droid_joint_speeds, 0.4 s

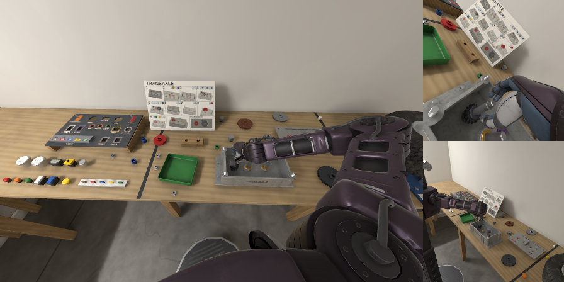R joints 81 71 -118 127 20 -58 91, 420 -260 129, 2 -2 -100, 99 -12 2, 35, tips 13 15 105, 20 63 106, 5 63 105, -8 34 55, -18 33 48. Torso joints 804. Base. Head -20 50. Camera 123 -30 671, 60 -22 -77, -34 -94 0

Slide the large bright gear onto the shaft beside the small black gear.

[0.13, 0.10, 0.10, 0.13, 0.23, -0.10, -0.18, 0.57, 0.000, 0.000, 0.000, 0.000, 0.000, 0.000, 0.000, 0.000, 0.000, 0.000, 0.000, 0.000, 0.000, 0.000, 0.002, 0.001, 0.000, 0.000, 0.000, 0.00, 0.00]
